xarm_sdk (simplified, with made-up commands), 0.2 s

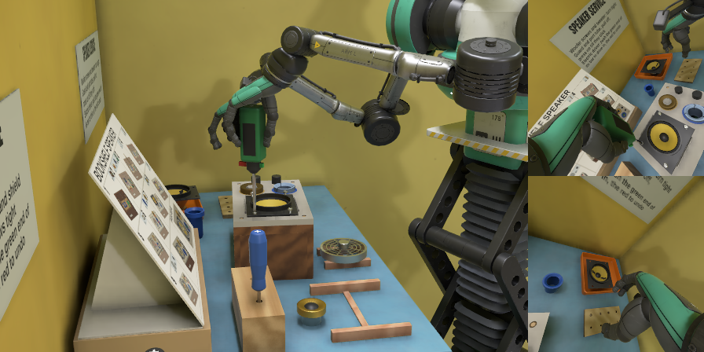R 365 -501 196, 1 0 -100, 56 -83 1, 60, tips 15 9 124, 24 84 125, 6 84 125, -10 40 66, -21 39 60. L 484 -190 291, -1 -3 -100, -59 81 -1, 36, tips 16 -21 124, 21 -71 126, 4 -71 125, -13 -68 121, -28 -66 109. Base. Camera 1107 858 593, -50 -81 -30, -85 53 -2
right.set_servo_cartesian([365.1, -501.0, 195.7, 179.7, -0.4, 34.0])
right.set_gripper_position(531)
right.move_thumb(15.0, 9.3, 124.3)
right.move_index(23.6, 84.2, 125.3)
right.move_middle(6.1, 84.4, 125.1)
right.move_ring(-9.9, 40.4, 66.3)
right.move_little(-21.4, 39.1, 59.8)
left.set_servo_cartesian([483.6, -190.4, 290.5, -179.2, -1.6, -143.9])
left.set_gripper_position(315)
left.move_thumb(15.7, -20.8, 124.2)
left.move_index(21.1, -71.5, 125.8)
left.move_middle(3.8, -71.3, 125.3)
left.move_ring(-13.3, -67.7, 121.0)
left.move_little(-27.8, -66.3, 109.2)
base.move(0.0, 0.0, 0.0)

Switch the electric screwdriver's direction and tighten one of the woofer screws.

right.set_servo_cartesian([366.0, -501.4, 195.1, 179.8, -0.3, 34.0])
right.set_gripper_position(535)
right.move_thumb(15.1, 9.0, 124.3)
right.move_index(24.0, 83.8, 125.3)
right.move_middle(6.3, 83.9, 125.1)
right.move_ring(-10.0, 40.4, 66.7)
right.move_little(-20.6, 39.1, 59.1)
left.set_servo_cartesian([483.6, -189.1, 283.5, -179.4, -1.6, -143.9])
left.set_gripper_position(181)
left.move_thumb(16.1, -58.8, 110.3)
left.move_index(20.4, -50.5, 119.7)
left.move_middle(4.3, -57.8, 120.6)
left.move_ring(-12.5, -63.4, 120.0)
left.move_little(-27.7, -66.2, 109.1)
base.move(0.0, -0.1, 0.0)
